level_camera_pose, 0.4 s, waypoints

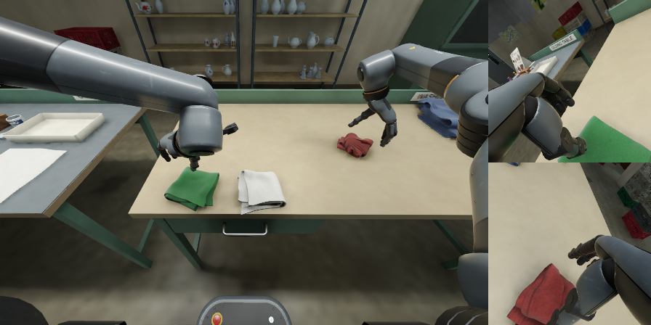R 464 350 515, -7 99 14, 80 14 -59, 96, tips 17 -13 122, 29 106 124, 6 107 125, -18 107 121. L -173 332 343, -16 98 14, 75 22 -63, 54, tips 17 -12 123, 27 -82 125, 6 -82 125, -16 -82 121. Base. Head 0 45. Camera 1238, 0 71 71, 100 0 0
R616587379493599514580514441096t500500500i500500500m500500500r500500500 L457583336484598514575522437054t500500500i500500500m500500500r500500500 B500500500 E500500

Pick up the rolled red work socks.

R616603380496599512580510441096 L457583336484598514575522437053
